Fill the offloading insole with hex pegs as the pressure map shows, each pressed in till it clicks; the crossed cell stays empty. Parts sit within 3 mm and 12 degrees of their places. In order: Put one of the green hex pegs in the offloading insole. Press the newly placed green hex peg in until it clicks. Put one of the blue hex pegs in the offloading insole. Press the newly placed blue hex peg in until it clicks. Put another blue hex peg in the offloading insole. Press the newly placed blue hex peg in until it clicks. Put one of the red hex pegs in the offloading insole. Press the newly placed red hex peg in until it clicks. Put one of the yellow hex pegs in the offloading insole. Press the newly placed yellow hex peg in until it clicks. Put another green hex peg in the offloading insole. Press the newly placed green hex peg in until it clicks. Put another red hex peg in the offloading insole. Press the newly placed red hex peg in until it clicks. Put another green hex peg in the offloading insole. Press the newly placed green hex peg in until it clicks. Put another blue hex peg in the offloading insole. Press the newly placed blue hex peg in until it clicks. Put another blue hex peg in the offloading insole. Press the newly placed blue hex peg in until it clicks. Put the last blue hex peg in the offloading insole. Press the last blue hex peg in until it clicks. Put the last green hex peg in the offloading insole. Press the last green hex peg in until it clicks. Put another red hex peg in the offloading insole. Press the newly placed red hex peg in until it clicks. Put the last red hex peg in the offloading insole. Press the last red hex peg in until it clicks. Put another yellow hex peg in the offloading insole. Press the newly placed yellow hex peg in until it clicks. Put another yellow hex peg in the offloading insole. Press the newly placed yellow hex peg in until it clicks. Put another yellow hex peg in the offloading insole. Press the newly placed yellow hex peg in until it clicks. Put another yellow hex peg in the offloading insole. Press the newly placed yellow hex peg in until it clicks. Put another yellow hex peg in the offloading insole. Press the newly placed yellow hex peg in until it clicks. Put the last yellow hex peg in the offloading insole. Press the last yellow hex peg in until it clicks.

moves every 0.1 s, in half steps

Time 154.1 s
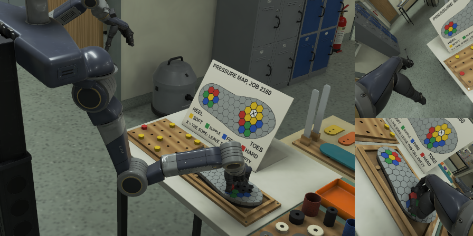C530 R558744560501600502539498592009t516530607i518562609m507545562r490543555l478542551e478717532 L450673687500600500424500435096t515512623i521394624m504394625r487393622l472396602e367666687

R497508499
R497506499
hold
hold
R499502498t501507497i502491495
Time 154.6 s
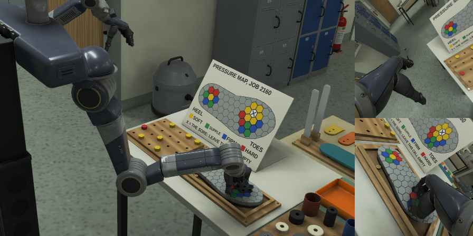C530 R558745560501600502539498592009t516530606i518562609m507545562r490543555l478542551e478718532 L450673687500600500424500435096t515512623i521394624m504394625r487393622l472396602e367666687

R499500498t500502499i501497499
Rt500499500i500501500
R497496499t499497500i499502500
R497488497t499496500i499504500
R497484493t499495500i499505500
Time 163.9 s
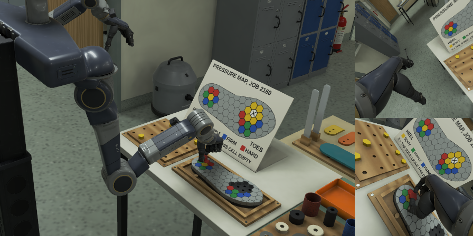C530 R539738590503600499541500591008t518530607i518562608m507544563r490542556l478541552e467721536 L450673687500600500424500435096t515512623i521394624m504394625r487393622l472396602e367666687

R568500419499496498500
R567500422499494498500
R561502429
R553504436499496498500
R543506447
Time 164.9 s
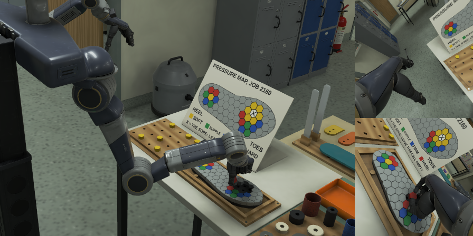C530 R560740565504600498536500593008t518530607i518562608m507544563r490542556l478541552e481716532 L450673687500600500424500435096t515512623i521394624m504394625r487393622l472396602e367666687

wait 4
R498498501
hold
hold
R497500499
hold
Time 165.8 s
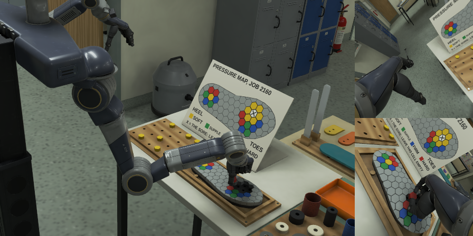C530 R560740566504600498536500593008t518530607i518562608m507544563r490542556l478541552e481716532 L450673687500600500424500435096t515512623i521394624m504394625r487393622l472396602e367666687

hold
R499506498498496501500
R497514499494494502500
R497516499
R497516499
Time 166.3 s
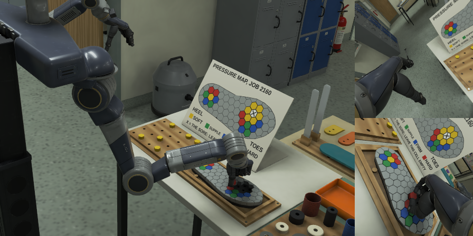C530 R560744566503600496533503594008t518530607i518562608m507544563r490542556l478541552e482716532 L450673687500600500424500435096t515512623i521394624m504394625r487393622l472396602e367666687

R497514499
R498510501
hold
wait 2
Rt499506497i501493497
R500500500t500501500i500499500
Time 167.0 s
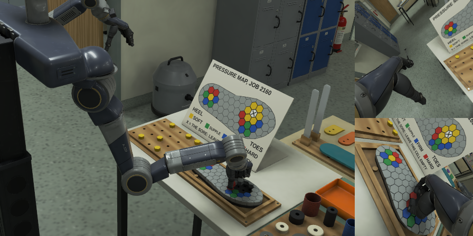C530 R560745566504600496533503594008t518530607i518562608m507544563r490542556l478541552e481716532 L450673687500600500424500435096t515512623i521394624m504394625r487393622l472396602e367666687

R500498500t500498500i500501500
R499496498t500497500i500503500
R498490496501500502500t500495500i500504499
R497482493503500503500t499492501i499509499m500499503r500499502l500500502
R493486479505500502500t499495500m500499506r501497503l500499504
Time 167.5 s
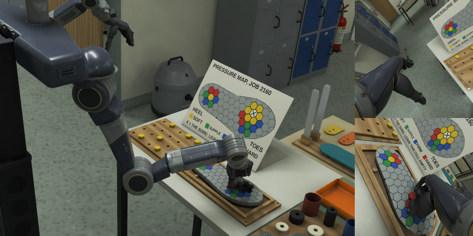C530 R560743565502600497533502594017t518524607i518567608m507544563r490542557l478541552e482716532 L450673687500600500424500435096t515512623i521394624m504394625r487393622l472396602e367666687

R491494467505500502500t499498499m500499508r500499506l500499503
R491504473503500503500m500500506l501498503
R494512485502500504500m500500505r500499503l501499503
R498518494r500500502l501499504
R499524498r500500502l500500502
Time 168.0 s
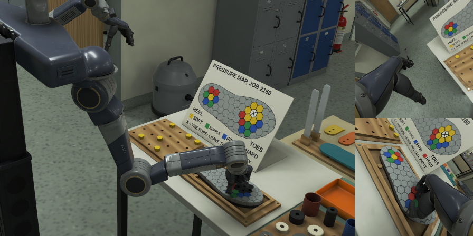C530 R558744560500600500533500594020t517522607i517571606m507543573r490539563l479539558e481716530 L450673687500600500424500435096t515512623i521394624m504394625r487393622l472396602e367666687

R497528499r500500502l500500502
R497530497i499501503m499500501r500500502
R496526495499500503500
R497524497i499501503
Ri499502504
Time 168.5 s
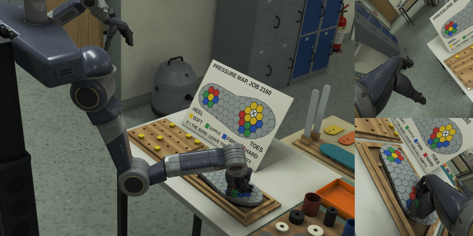C530 R558746560501600501533499594019t516523605i517571606m506543574r490540566l478539560e480716531 L450673687500600500424500435096t515512623i521394624m504394625r487393622l472396602e367666687

Rt500499502
R497520497
R497502497t500498503
R496482500i499503505
R494476511t500499501
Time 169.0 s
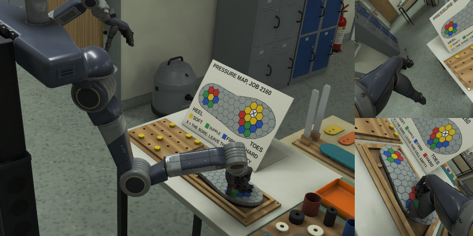C530 R558744560500600500533500594022t517521608i516573610m506543574r490540566l478539560e481716531 L450674687500600500424500435096t515512623i521394624m504394625r487393622l472396602e367666687

R487478527t500500499i500500499
R478480551499498498500t500501499i501498497
R473484570
R467492587500498500500
R465498597
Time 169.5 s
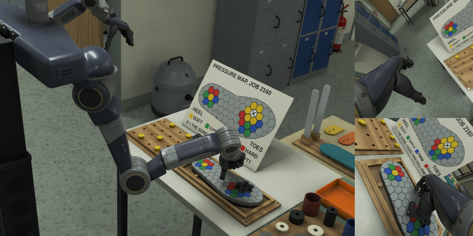C530 R552740576500600500532500595020t517522607i517572608m506543574r490540566l478539560e479717534 L450673687500600500424500435096t515512623i521394624m504394625r487393622l472396602e367666687

R465498602500496500500
R462498601
R462498601502498499500
R462500601502498499500
R462500601502498499500
